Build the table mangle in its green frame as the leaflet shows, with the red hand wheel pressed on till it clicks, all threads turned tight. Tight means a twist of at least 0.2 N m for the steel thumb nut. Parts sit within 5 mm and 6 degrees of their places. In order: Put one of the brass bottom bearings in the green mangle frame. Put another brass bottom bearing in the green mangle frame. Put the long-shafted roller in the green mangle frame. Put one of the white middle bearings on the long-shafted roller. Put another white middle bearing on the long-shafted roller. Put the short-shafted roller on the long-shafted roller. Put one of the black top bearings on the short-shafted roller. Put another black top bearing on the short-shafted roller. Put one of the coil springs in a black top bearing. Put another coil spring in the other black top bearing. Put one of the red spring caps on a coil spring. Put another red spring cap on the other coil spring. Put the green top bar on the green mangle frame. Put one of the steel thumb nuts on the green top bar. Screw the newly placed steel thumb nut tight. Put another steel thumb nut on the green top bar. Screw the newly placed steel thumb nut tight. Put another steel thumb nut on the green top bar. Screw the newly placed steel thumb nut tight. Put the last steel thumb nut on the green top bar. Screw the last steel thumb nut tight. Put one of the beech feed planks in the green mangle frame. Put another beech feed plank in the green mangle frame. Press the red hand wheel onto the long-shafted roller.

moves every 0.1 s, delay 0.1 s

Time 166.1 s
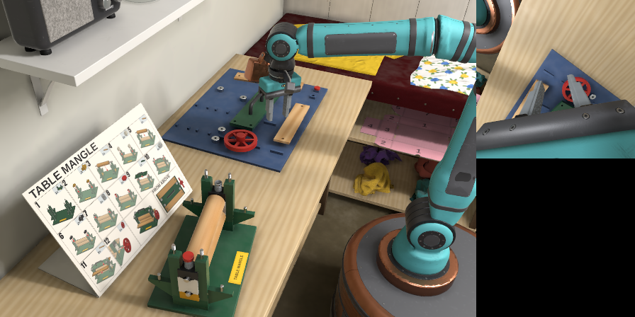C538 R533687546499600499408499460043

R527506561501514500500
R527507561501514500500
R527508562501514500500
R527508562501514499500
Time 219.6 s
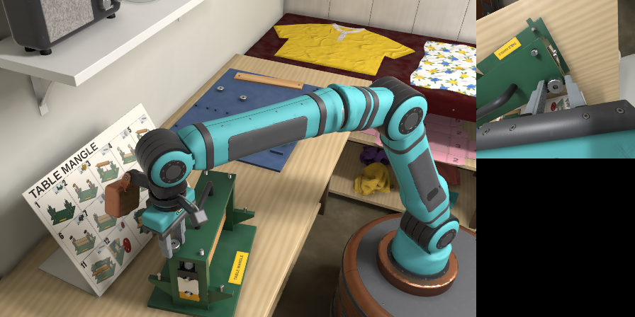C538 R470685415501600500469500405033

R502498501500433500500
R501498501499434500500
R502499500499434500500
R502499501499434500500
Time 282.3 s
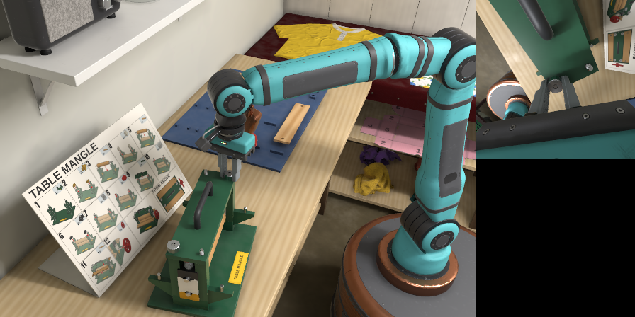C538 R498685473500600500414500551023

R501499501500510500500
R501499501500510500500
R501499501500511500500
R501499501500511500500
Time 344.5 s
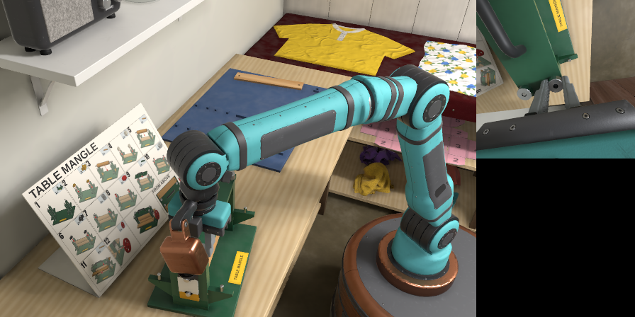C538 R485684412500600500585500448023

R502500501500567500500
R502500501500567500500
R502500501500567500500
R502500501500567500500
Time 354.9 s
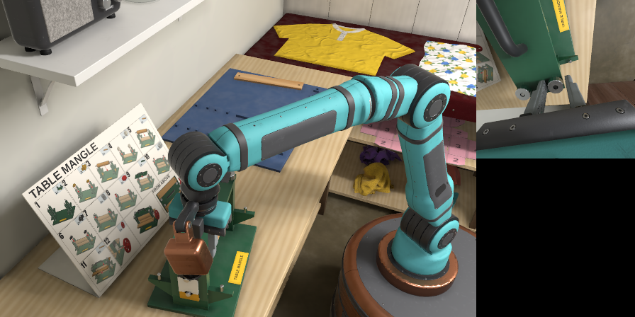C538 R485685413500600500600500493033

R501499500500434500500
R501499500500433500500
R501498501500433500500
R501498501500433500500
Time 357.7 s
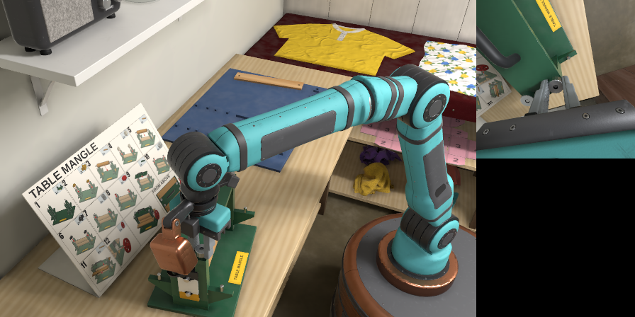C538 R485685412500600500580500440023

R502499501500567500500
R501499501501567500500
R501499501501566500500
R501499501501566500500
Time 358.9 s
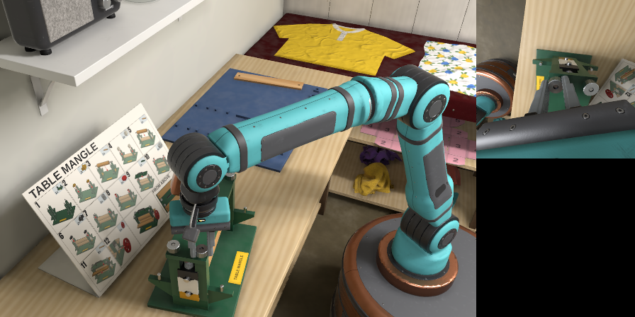C538 R485685412500600500400500498023

R502499502500557499500
R502499502500544499500
R502499502500515499500
R502499501500485499510
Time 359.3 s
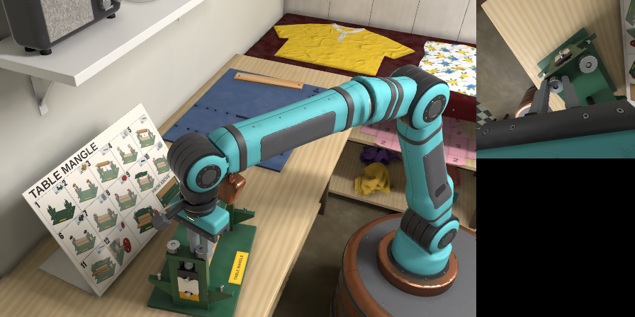C538 R484685412500600500424500564023

R502499501500457499500
R502498501500442500500
R502498501500435500500
R502498500500434500500
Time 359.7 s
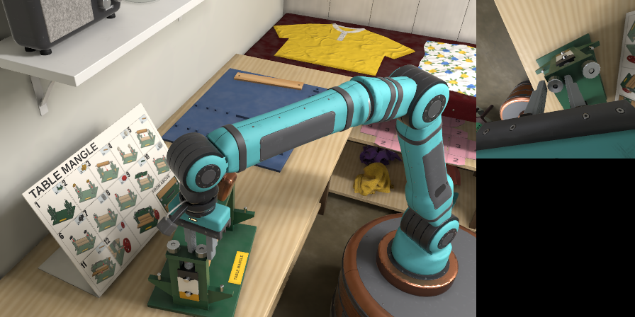C538 R485685412501600500406500534033

R502499500500433500500
R501499500500433500500
R502498501500433501500
R502498501500434501500
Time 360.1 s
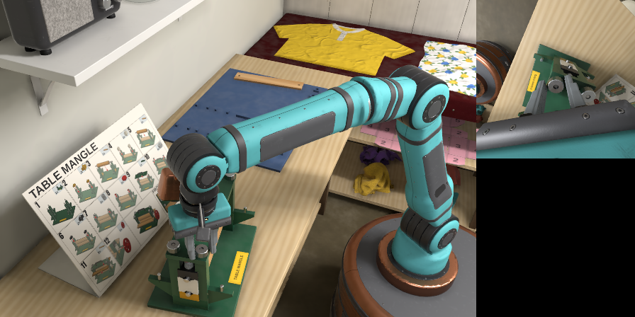C538 R485685412501600501411501454033

R502498501499434500500
R501498501500434500500
R501498501500433500500
R501498501500433500500
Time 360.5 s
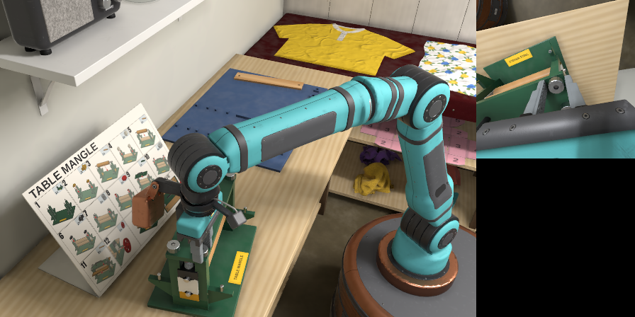C538 R485685412500600501474501404033

R502498501499433500500
R501499501499434500500
R501498501499434500500
R501498501500434500500
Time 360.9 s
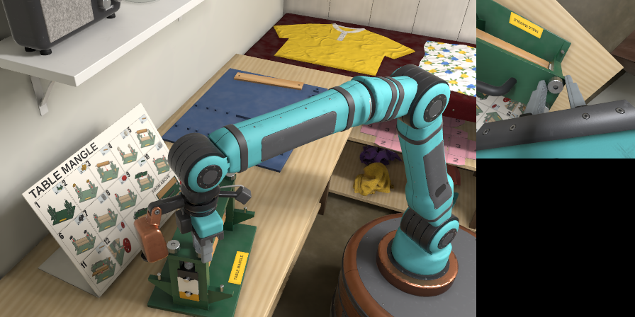C538 R485685412500600500561500421033

R501498501500433500500
R501499501500433500500
R501498501500433500500
R501498501500434500500
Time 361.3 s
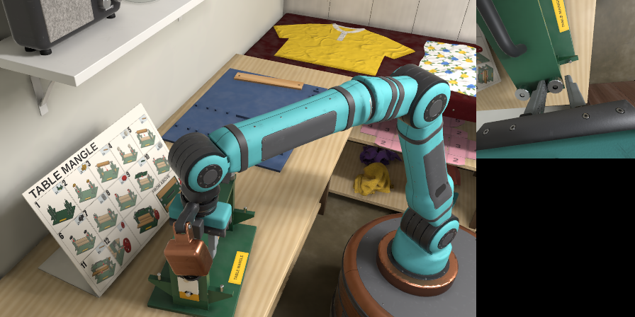C538 R485685413500600500600500492033

R501498500500434500500
R501498500500434500500
R501499500500433499500
R501499501500433499500
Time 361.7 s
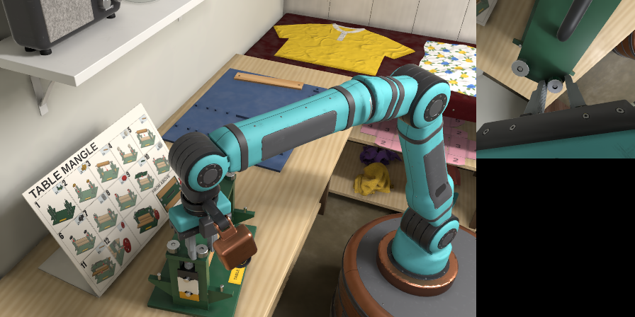C538 R485685412499600500580501560033

R501499501500433500500
R501498500500435500500
R501498500500443500500
R501498500500454500500
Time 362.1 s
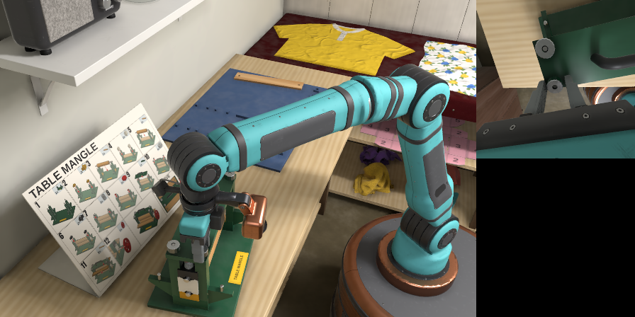C538 R485685413500600499511501599033

R501499500500471500500
hold
hold
hold
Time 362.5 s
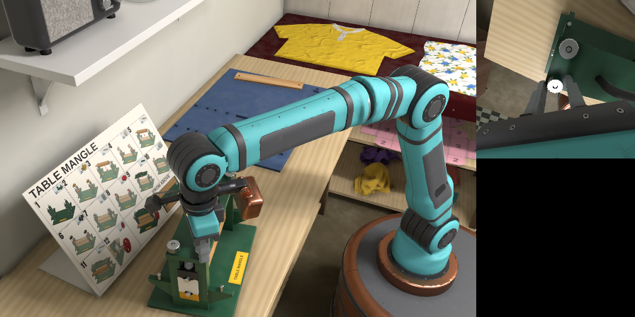C538 R485685412501600500467501595033

hold
R501498501500514500480
R501498501500529500500
R501498501500548500500
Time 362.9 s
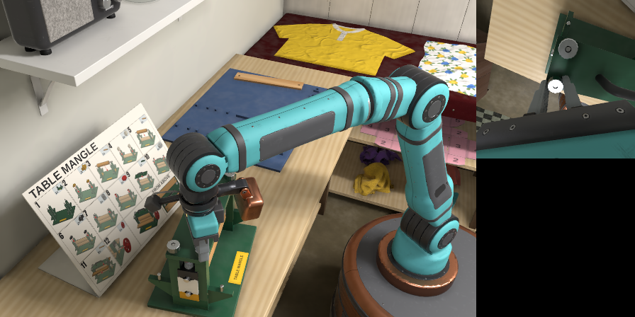C538 R485685412501600500482500598024

R501498501500558501500
R502498501500565501500
R502498501500566500500
R502498501500567500500
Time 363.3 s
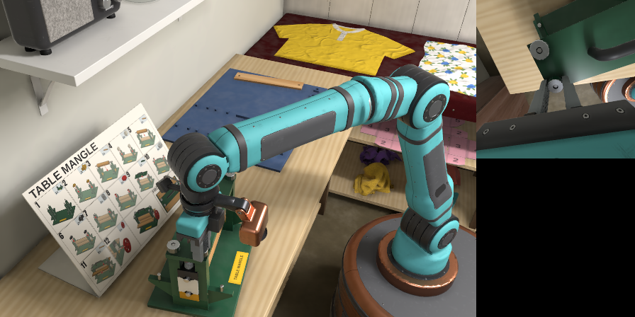C538 R485685412500600500545500589024

R502498502500566500500
R502498502500567500500
R502498502500567500500
R502498501500567500500
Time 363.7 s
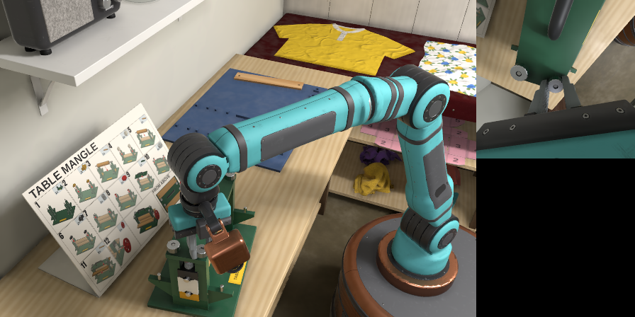C538 R485685412500600500596500528024

R502498501500566500500
R502498501500566500500
R502498501500566500500
R502498501500567500500
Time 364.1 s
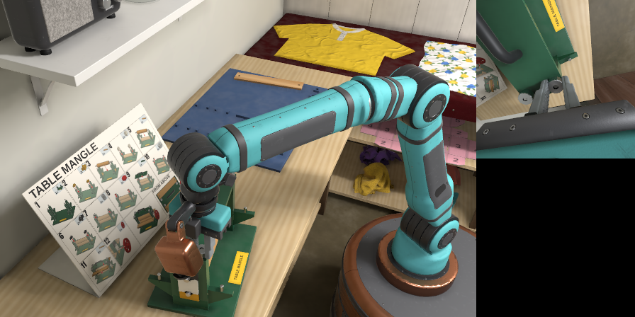C538 R485685412500600500586500448023

R502498500500567500500
R502498500500567500500
R502498500500567500500
R502498501500566500500
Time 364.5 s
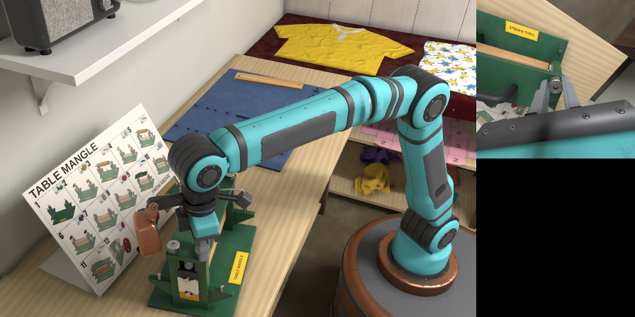C538 R485685412500600500520500402023

R501498501500566500500
R501498501500566500500
R501498501500567500500
R501498501500567500500
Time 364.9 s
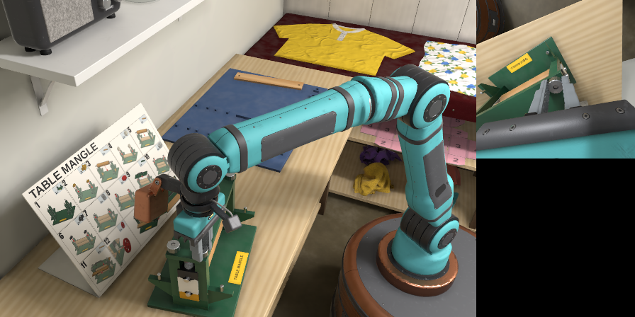C538 R485685412500600500442500419023

R501498501500567500500
R501498501500567500500
R501498501500567500500
R502498501500567500500
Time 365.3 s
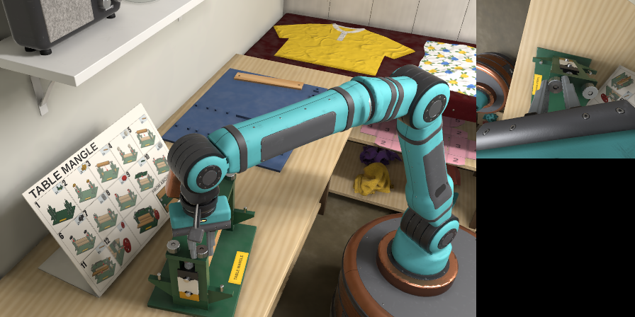C538 R485685412500600500401500488023

R502498502500565500500
R502498502500557499500
R502498502500544499500
R502498502500515500500
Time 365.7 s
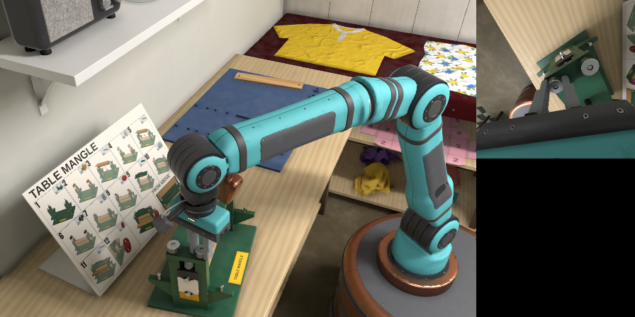C538 R484685412500600500420500560023

R502498501500485500510
R502498501500458500500
R502498501500444500500
R501499500500438500500
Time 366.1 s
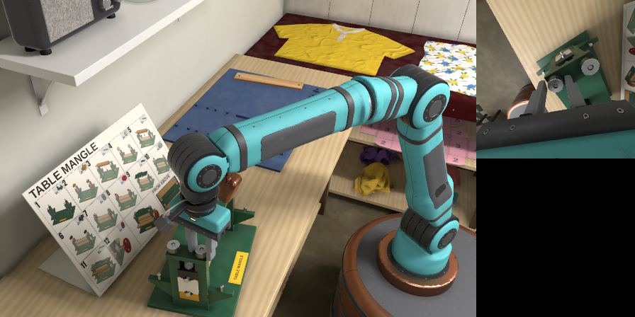C538 R485685412500600500410500544033

R501499500500436500500
R502499500500436500500
R502498501500436500500
R502498501500436500500
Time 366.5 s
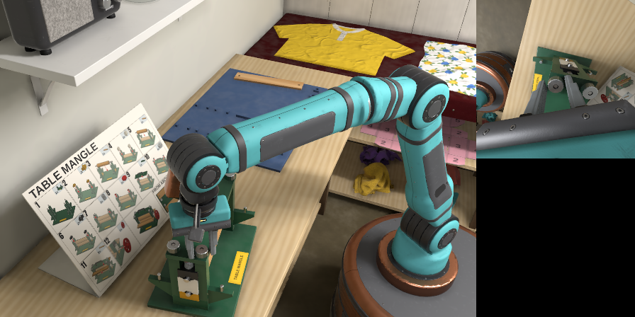C538 R485685412501600500406501467033

R501498501500436501500
R501499501500437501500
R502499501500437501500
R502498501500437500500
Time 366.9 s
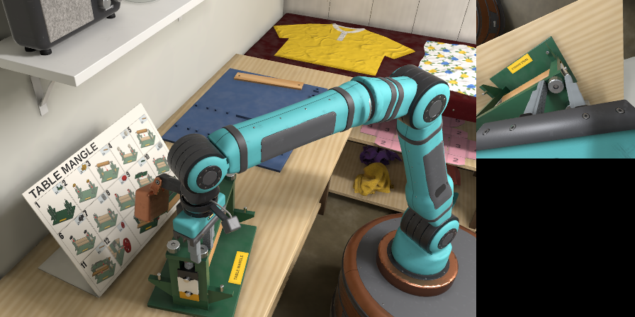C538 R485685412500600501466501406033

R502498501500436500500
R501498501500436500500
R501498501499436500500
R501498501499436500500
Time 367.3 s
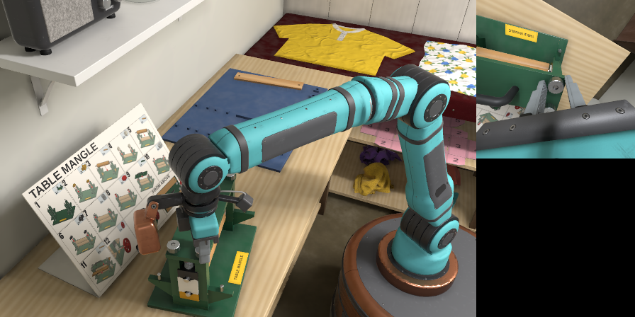C538 R485685412500600501534501406033

R501498501500438500500
R501499501500445500500
R501499500500455500500
R501499501500472500500
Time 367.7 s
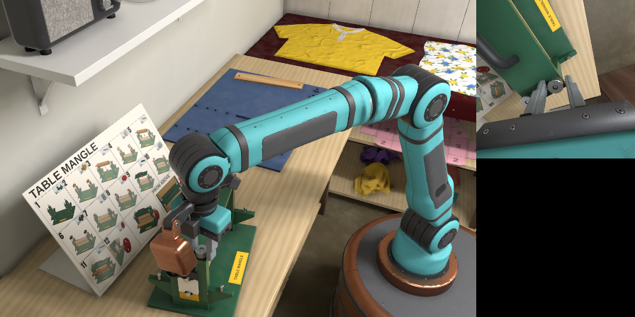C538 R485685412499600500591501459033

R501498501500486500500
hold
hold
hold
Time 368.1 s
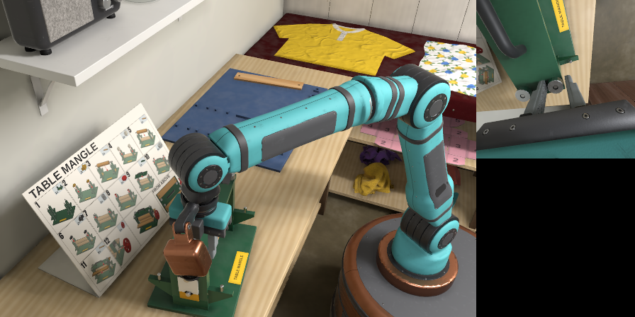C538 R485685413500600500595501470033

R502498500500515500480
R502498500500530500500
R502498500500548500500
R502498500500558500500
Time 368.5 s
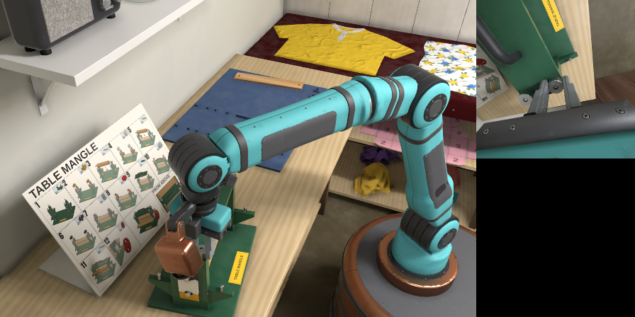C538 R485685413500600500587500450025

R502498500500565500500
R501498500500567500500
R501498500500567500500
R501498500500567500500
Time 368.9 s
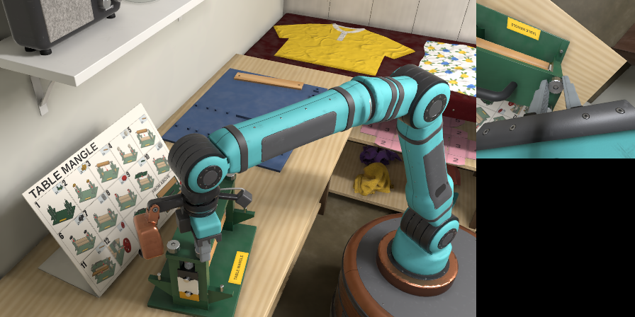C538 R485685412500600500526500403025

R501498500500567500500
R501498501500565501500
R501498501500558501500
R501498501500547500500
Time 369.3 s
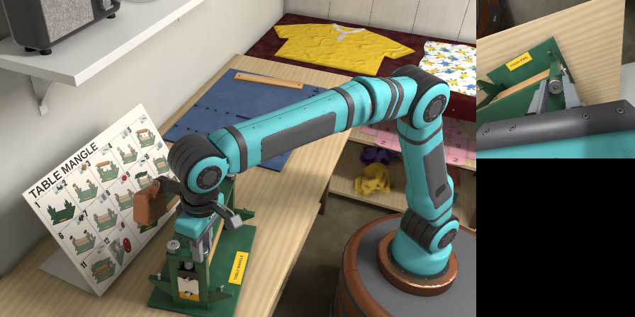C538 R485685412500600500440500420025

R501498501500533500500
R501498501500521500500
R501498501500514500500
R501498501500511500500
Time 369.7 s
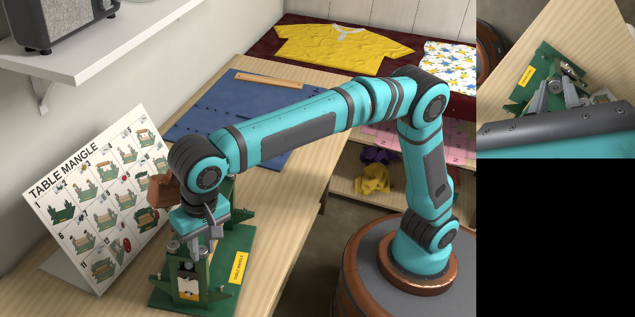C538 R485685412500600500418500443025

R501498502500511500500
R501498502500511500500
R501498502500511500500
R501498502500511500500
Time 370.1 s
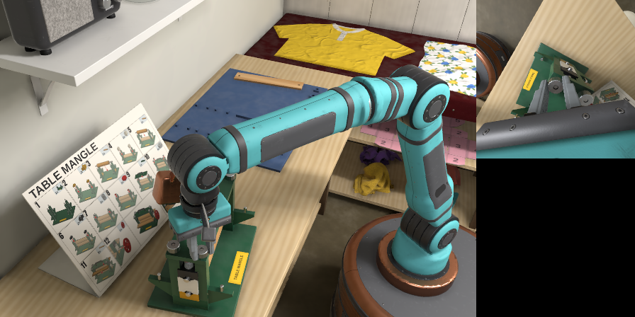C538 R485685412500600500411500455025

R502498502500511500500
R502498502500511500500
R502498502500511500500
R502498502500511500500
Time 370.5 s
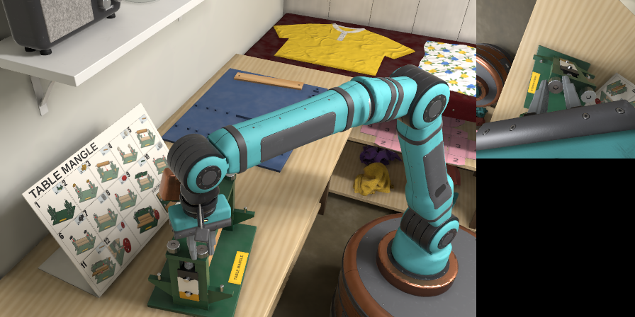C538 R485685412500600500405500468025

R502498502500511500500
R501498502501510500500
R502498502501510500500
R502498502501511500500
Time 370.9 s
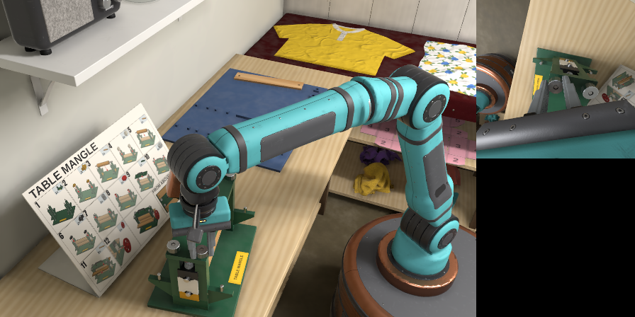C538 R485685412500600500402500481025

R502498502500511500500
R502498502500511500500
R502498502500511500500
R502498502501511500500
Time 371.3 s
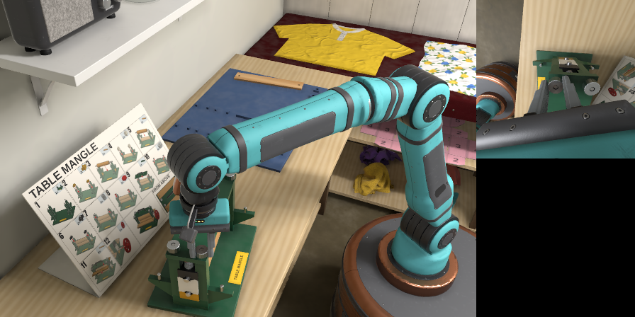C538 R485685412500600500400500495025

R502498502501511500500
R502498502501511500500
R502498502500511500500
R502498502500511500500
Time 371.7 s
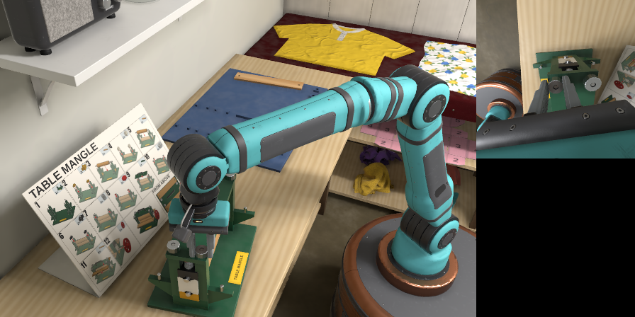C538 R485685412500600500400500509025

R502498502500511500500
R502498501501511500500
R502498501501509499500
R502498501500506499500
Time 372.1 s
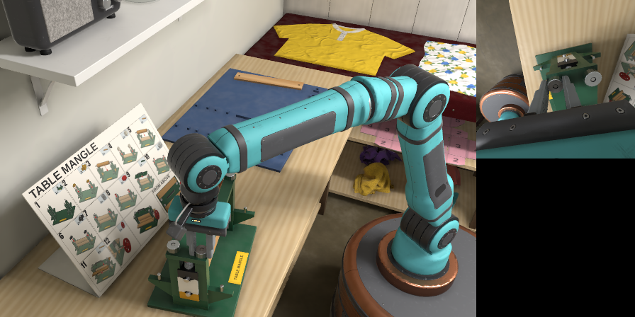C538 R485685412500600500403500523025

R502498501500504500500
R502498501500504500500
R502498501500504500500
R502498500500504500500
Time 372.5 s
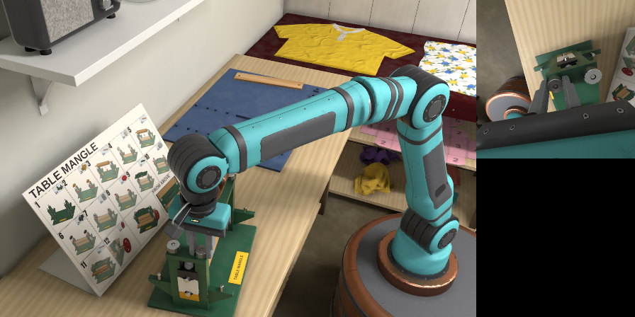C538 R485685412500600500404500528024

R501498500500506500500
R501498500500509500500
R501498500500510500500
R502498501500511500500
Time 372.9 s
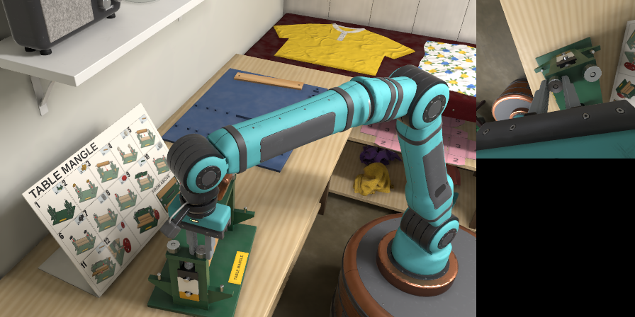C538 R485685412500600500407500536024

R502498501500511500500
R502498501500511500500
R502498501499511500500
R502498501499511500500
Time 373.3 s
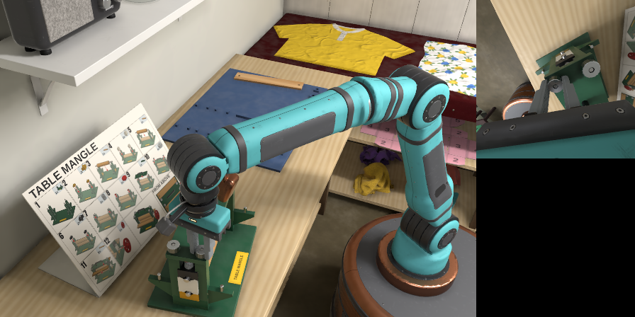C538 R485685412500600501412500548023

R501499501500510500500
R501498501500500500500
hold
hold
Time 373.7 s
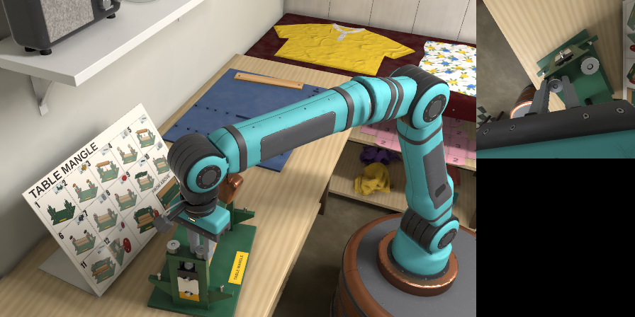C538 R485685412500600500416500554023

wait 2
R501498500500505500500
R501498500500511500500
R501498501500517500500
R501498501500517500500
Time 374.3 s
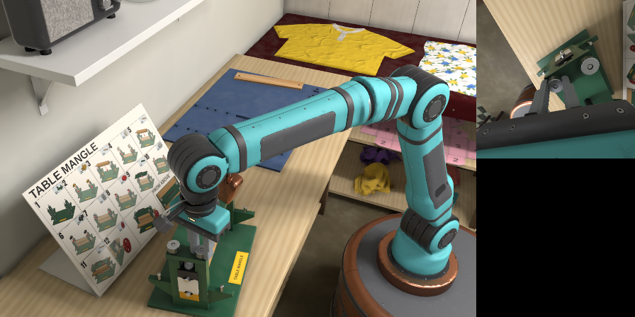C538 R485685412500600500417500556023

R501498501500513500500
hold
hold
hold
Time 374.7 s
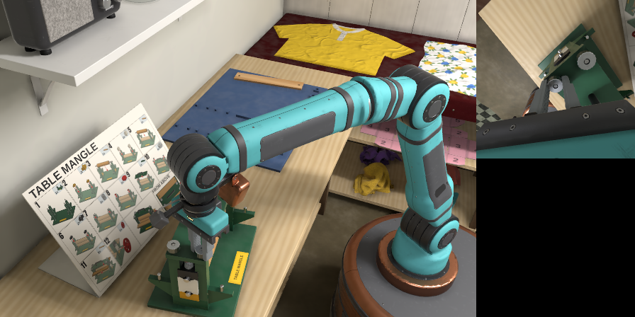C538 R485685412500600500427500568023

R501498501500502501512
hold
hold
hold
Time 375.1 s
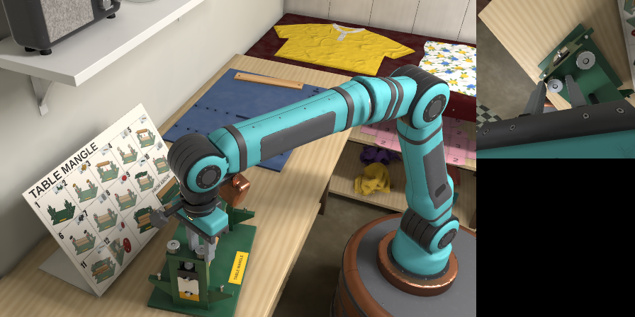C538 R485685412500600500427500569035

R502497500
R502490500
R501482500500499500500
R498481501500494500500
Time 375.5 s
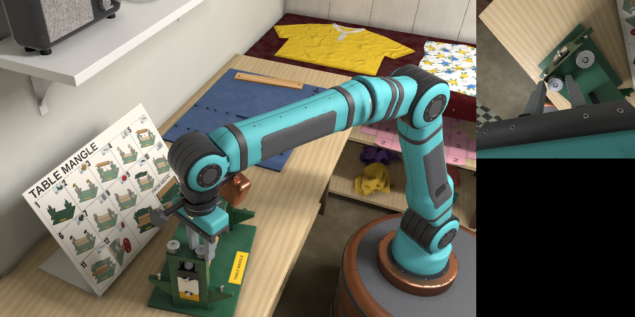C538 R485684412500600500428500569035

R494486502500489500500
R491491503500484500500
R489494504499481500500
R488495504499479500500
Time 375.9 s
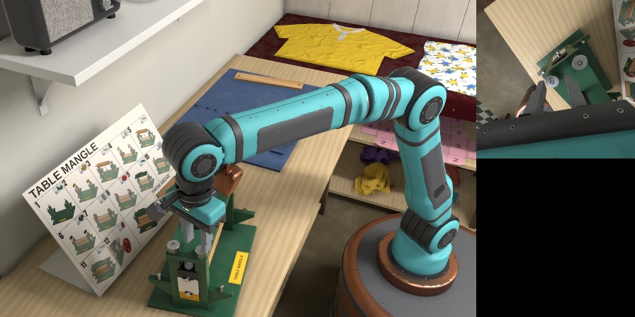C538 R482679413500600500419500558035

R488496504500478500500
R489497503500478500500
R489498503500479501500
R489499504500479501500
